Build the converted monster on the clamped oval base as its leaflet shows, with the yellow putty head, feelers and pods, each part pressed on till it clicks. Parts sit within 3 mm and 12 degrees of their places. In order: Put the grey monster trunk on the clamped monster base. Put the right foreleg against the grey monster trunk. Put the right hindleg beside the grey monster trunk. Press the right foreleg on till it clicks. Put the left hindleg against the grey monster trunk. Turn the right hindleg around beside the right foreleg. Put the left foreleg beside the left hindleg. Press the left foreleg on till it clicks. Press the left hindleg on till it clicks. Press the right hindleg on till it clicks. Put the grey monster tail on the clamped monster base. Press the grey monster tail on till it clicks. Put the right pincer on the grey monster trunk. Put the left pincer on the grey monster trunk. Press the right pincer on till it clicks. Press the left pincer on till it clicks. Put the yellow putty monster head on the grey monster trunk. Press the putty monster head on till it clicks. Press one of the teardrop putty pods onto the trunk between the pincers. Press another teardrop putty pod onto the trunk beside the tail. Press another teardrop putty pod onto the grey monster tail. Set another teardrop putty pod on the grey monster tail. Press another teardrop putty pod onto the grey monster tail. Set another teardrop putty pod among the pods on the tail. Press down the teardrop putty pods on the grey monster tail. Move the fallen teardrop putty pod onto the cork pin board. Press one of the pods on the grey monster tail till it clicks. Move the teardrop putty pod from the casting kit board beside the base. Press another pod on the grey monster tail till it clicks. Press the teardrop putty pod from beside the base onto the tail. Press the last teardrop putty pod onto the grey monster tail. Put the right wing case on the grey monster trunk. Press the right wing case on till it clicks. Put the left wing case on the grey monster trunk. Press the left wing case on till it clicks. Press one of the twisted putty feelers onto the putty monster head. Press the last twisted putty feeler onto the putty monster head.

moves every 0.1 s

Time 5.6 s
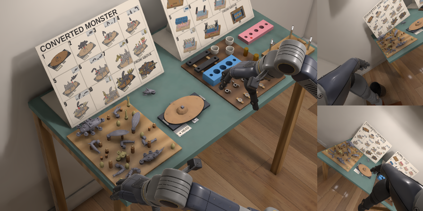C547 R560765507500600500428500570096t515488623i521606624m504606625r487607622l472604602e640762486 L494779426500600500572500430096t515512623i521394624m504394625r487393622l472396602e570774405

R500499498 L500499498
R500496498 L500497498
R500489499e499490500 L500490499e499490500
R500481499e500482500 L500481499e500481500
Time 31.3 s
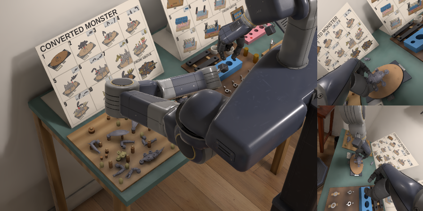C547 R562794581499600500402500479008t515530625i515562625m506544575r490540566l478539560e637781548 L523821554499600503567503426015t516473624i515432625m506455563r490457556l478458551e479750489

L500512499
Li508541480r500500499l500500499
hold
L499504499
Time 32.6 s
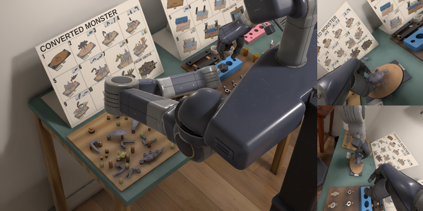C547 R562794582500600500402500479008t515530625i515562625m506544575r490540566l478539560e637782548 L523821554499600502567502426015t516473624i515432625m506455563r490457556l478458551e479749490

Lt500501500i500499500
Lt500502500i500498500
Lt500502499i500496500
Lt500502499i500496500
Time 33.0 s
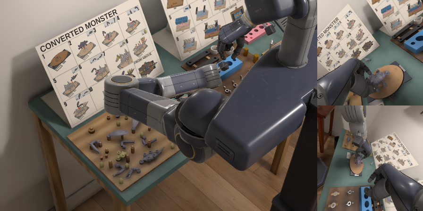C547 R562794581499600500402500479008t515530625i515562625m506544575r490540566l478539560e637782548 L523819554499600502568503426020t516476624i515428625m506455563r490457556l478458551e479748490

Lt500505500i501495500m500501505r500502504l501501504
Lt499504500i500498500m500500506l500501503
Lt499502500i500501500m500500506r500502507l501502506
Lt499500500m500500506r500500504l500501502
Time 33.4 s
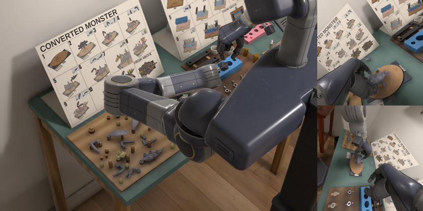C547 R562794581500600500402500479008t515530625i515562625m506544575r490540566l478539560e637782548 L523820554499600502568502426025t515480624i515426625m506456569r490459561l478460555e479749490

Lm500501505r500500504l500500502
L500497498m500501504r500500502l500500502
L500493499r500500502
L499486499r500500502
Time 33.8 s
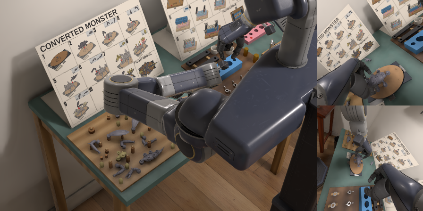C547 R562794581500600500402500479008t515530625i515562625m506544575r490540566l478539560e637782548 L523818554499600502568502426023t515480624i515427625m506457574r490459565l478460558e479748490

L498482498500499500500l501500502
L492481493500495499500r500501501
L484484488501489498500e489495491
L472490481502482497500e486499485
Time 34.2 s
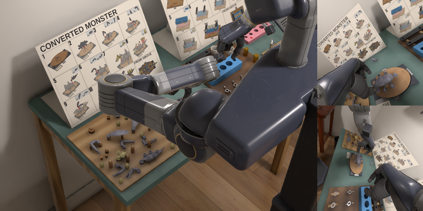C547 R562794581499600500402500479008t515530625i515562625m506544575r490540566l478539560e637782548 L518810551501600503576501435023t515480624i515427625m506457574r490460566l479460559e476746488

L462497474502476497500e482505477
L457500470502472496500e481508472
L456500470501471496500e482509470
L455500470501471495500e483509467
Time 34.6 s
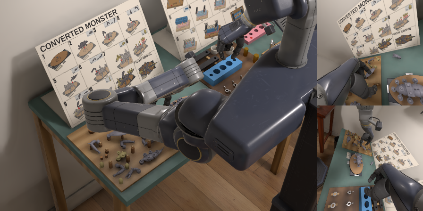C547 R562794581500600500402500479008t515530625i515562625m506544575r490540566l478539560e637782548 L500810539505600507596497471023t515480624i515427625m506457574r490460566l479460559e468748476

L455500469501471495500e485508466
L455500470500471495500e487508466
L456500470499471494500e489508466
L455499470500471494500e491506466
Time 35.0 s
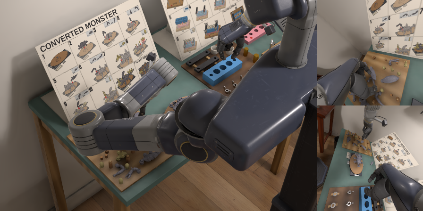C547 R562794581500600500402500479008t515530625i515562625m506544575r490540566l478539560e637782548 L480810526510599511598488515023t515480624i515427625m506457574r490460566l479460559e461752460

L455500470500471494500e493505467
L455500469499471494500e496505470
L456501470498471493500e498505473
L458504471498473493500e499504477
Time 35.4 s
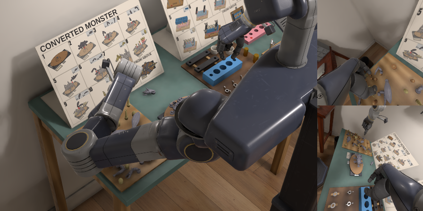C547 R562794581500600500402500479008t515530625i515562625m506544575r490540566l478539560e637781548 L461811513514598515581479555023t515480624i515427625m506457574r490460566l479460559e459754446

L462511474498476494500e501506481
L476522484499485497500e504510490
L492531494500494499500e506513498
L501528500e505511503
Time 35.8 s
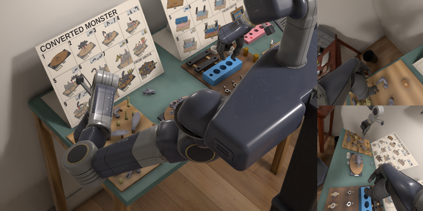C547 R562794581500600500402500479008t515530625i515562625m506544575r490540566l478539560e637782548 L452821507516597517568476570023t515480624i515427625m506457574r490460566l479460559e461758440

L503519501
L502509501
hold
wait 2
Lt500492500i500508500
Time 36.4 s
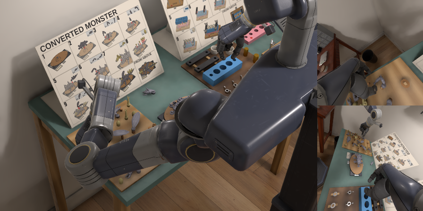C547 R562794581500600500402500479008t515530625i515562625m506544575r490540566l478539560e637782548 L453825508516597517568477570023t515480624i515427625m506457574r490460566l479460559e462761441

Lt500489500i500511500
Lt500489500i500511500
Lt501495499i501506499
Lt502480493i504521492m500500498r500500498l500500498
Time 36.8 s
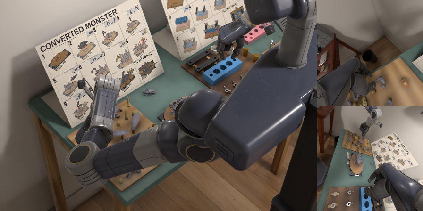C547 R562794581500600500402500479008t515530625i515562625m506544575r490540566l478539560e637782548 L453825508516597517568477570007t515469624i515438625m506457574r490460566l479460559e462761441

Lt500499500i500501500m500499500r499500500l500501500
Lt501486495i502515494m500500499r500500499l500500499
Lt499507503i498491503m500500501r500500501l500500501
Lt500499500i500501500
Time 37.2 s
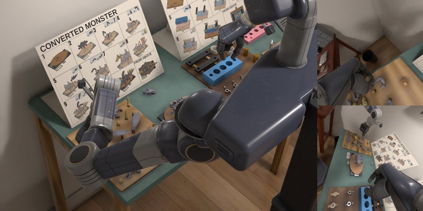C547 R562794581500600500402500479008t515530625i515562625m506544575r490540566l478539560e637782548 L453825508516597517568477570000t516460622i517448622m507456573r490460565l478461559e462761441

Lt499504502i499495502m500500497r500500497l501500497
L501500499t499504502i499495502m500500501r500500501l500500501
L501501499r500500501
L501501500t500503501l500500502
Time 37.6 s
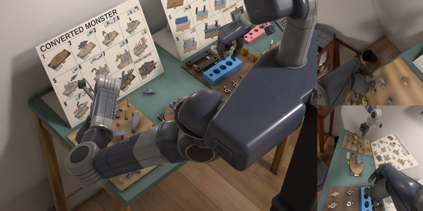C547 R562794581500600500402500479008t515530625i515562625m506544575r490540566l478539560e637782548 L453825508516597517568477570003t515466624i516441625m507457574r490460566l478461559e462761441

L501502500
L501503500
L502504500
L502505500
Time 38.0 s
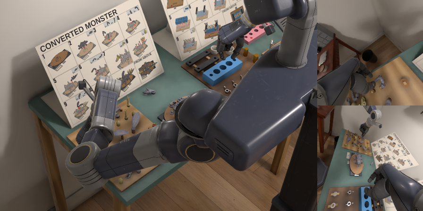C547 R562794581500600500402500479008t515530625i515562625m506544575r490540566l478539560e637782548 L453826508516597517568477570004t515467625i515440626m507456575r490460566l479461559e462761442

L502505501
L502506501
L502507500
L502507500
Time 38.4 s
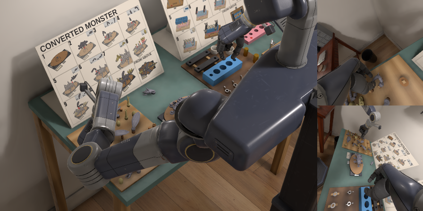C547 R562794581500600500402500479008t515530625i515562625m506544575r490540566l478539560e637782548 L454829509516597517568477570004t515467625i515440626m507456575r490460566l479461559e463763442

L502505500
L501503500
hold
L501501500500500500500
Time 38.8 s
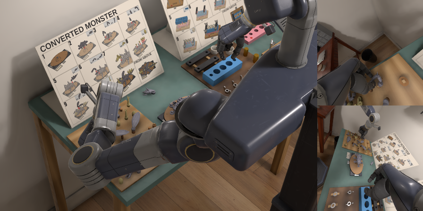C547 R562794581500600500402500479008t515530625i515562625m506544575r490540566l478539560e637782548 L454831509516597517568477570004t515467625i516440625m507456575r490460566l479461559e463763443

Li500499500
hold
Ri500501501 Lt500494500i501505500
Li500504500
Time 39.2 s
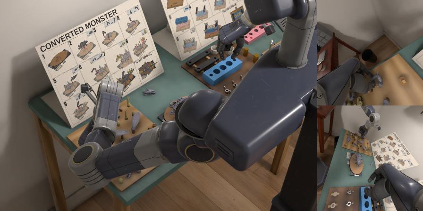C547 R562794581500600500402500479008t515530625i515563626m506544574r490540566l478539560e637782548 L454831509515597516568477570001t515465625i516441626m507456575r490460566l479461559e463763443

Ri500501500 Lt500494500i501505500
Li500504500
Lt501495498i501505498m500500499
Lt501491497i502509497m500500497r500500497l500500498
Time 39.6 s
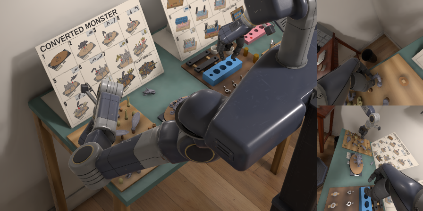C547 R562794581500600500402500479008t515530625i516563625m506544574r490540566l478539560e637782548 L454831509516597517568477570000t515462625i516444626m507456574r490460566l479461559e463763443

Lt501490496i502510496l501500497
Lt501489496i502510496m500500497r500500497
Lt501490497m500500497r500500497l501499497
R499499498500499500500 Lt501492497i501509497m500500497r500500497
